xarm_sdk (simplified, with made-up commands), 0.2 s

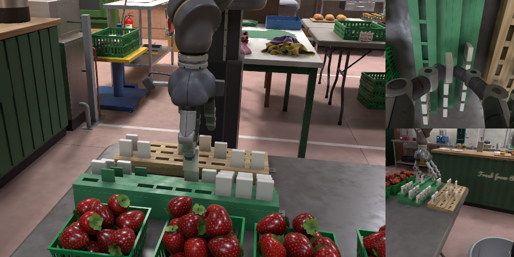R 686 66 146, -1 -1 -100, -100 -3 1, 8, tips 0 -18 176, 30 113 166, 0 14 179, -30 116 165. Base. Camera 1423 217 500, -91 -18 -38, -20 98 2
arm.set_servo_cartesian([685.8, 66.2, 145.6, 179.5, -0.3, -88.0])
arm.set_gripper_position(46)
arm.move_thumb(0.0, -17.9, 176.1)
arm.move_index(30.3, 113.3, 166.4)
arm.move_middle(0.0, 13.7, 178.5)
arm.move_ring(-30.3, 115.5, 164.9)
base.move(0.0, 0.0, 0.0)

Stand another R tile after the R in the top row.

arm.set_servo_cartesian([721.8, 92.9, 146.4, 180.0, -0.1, -88.0])
arm.set_gripper_position(0)
arm.move_thumb(0.0, -14.6, 175.1)
arm.move_index(30.3, 114.0, 165.9)
arm.move_middle(0.0, 8.4, 177.1)
arm.move_ring(-30.3, 117.8, 163.4)
base.move(-0.2, 0.0, 0.0)
